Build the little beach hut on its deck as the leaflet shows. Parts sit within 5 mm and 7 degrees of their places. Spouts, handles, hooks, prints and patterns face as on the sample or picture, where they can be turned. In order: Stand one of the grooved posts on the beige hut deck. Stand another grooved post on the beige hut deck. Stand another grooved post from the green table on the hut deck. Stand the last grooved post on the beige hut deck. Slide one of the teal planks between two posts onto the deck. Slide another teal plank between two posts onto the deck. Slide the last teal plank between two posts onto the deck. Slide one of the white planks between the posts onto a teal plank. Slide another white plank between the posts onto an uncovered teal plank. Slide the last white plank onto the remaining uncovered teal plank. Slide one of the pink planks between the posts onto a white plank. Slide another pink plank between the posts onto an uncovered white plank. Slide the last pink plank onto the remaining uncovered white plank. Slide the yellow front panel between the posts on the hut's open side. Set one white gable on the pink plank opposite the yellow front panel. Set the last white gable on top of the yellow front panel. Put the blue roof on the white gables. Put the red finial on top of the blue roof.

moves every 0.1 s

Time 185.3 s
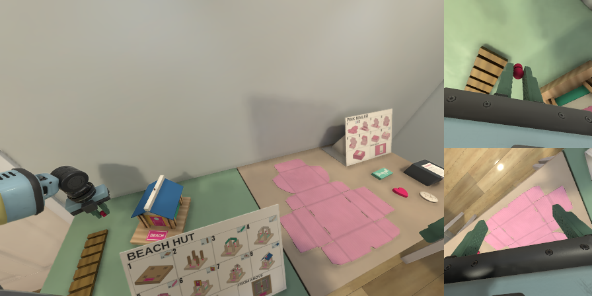C538 R622586281501600500400501509110e644560213 L383645326500600500582500558017e360558259 E505538

L540469506499503500500
L540469506500503500500
L541470506
L541468507500502500500
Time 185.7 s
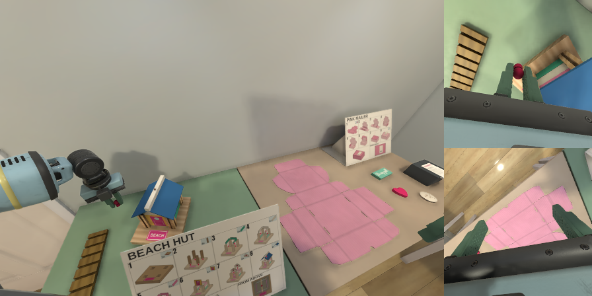C538 R622587281501600500400501509110e645560213 L401631329499600500584500554017e363556265 E505538

L541468506499503500500
L540468506499503499500
L540469507500503499500e514490522
L541469506500503500500e517488524
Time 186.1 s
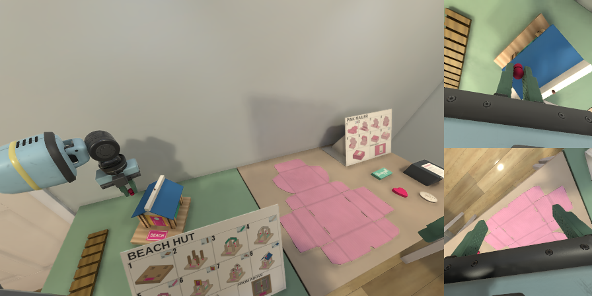C538 R622587281501600500400501509110e645560213 L418617332500600500586500551017e368553274 E505538

L541468506500503500500e519489525
L538473506500503500500e519491523
L528493504
L517512503500502500500
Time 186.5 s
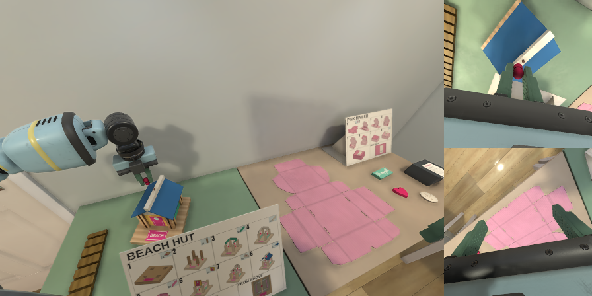C538 R622586281501600500400501509110e644560213 L434607334499600500588501547017e376549284 E505538

L507519502
L501514501
L500507500
hold
